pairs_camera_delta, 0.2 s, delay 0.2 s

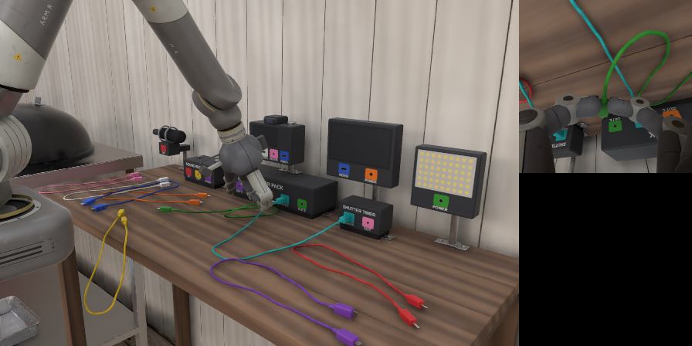R 2 72 1020, 33 86 40, -38 -27 88, 6, tips 0 -17 157, 30 124 157, 0 12 160, -30 125 157. Base. Camera 392, 0 -97 -25

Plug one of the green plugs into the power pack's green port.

position x=+44 y=+18 z=+15 rotation rx=+0.3 ry=-23.6 rz=-6.3 grip=-6 thumb thumb_x=+0 thumb_y=+11 thumb_z=-6 index index_x=+0 index_y=+2 index_z=-2 middle middle_x=+0 middle_y=-19 middle_z=-11 ring ring_x=+0 ring_y=+1 ring_z=-1 | base forward=+0 left=+0 turn_left=+0.0
